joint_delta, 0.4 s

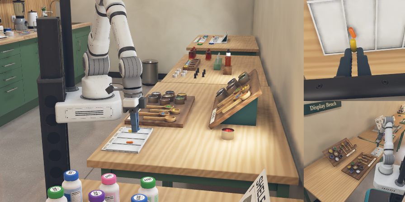R joints 77 32 107 4 39 121, 190 -507 66, 6 -3 -100, 35 93 -1, 9. Torso joints 474. Base. Camera 58 -1883 541, 13 96 -26, 99 -14 -1

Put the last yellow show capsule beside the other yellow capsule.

R459429619692458151498
